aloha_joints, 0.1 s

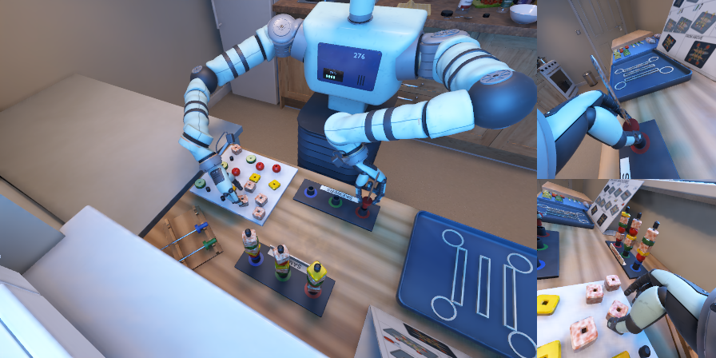R joints 64 54 -55 85 117 -61 16, 556 -126 53, -28 32 -90, 76 65 0, 30, tips 13 10 104, 12 68 105, 5 36 62. L joints 106 46 -106 122 -144 129 -16, 420 198 70, 40 12 -91, 27 -96 -1, 12, tips 13 -22 104, 13 -55 105, 6 -38 53. Torso joints 228. Base. Camera 857 199 634, -52 -38 -77, -51 86 -8
[1.844, 0.799, -1.848, 2.133, -2.519, 2.254, -0.273, 0.15, 0.013, -0.022, 0.104, 0.013, -0.055, 0.105, 0.006, -0.038, 0.053, 1.122, 0.941, -0.954, 1.480, 2.042, -1.061, 0.274, 0.37, 0.013, 0.010, 0.104, 0.012, 0.068, 0.105, 0.005, 0.036, 0.062, 0.228, 0.000, 0.000, 0.000]

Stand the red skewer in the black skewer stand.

[1.839, 0.789, -1.852, 2.122, -2.516, 2.254, -0.277, 0.00, 0.014, -0.032, 0.102, 0.014, -0.046, 0.103, 0.006, -0.038, 0.053, 1.122, 0.941, -0.954, 1.480, 2.042, -1.060, 0.274, 0.37, 0.013, 0.010, 0.104, 0.013, 0.068, 0.105, 0.005, 0.037, 0.062, 0.228, 0.000, 0.000, 0.000]
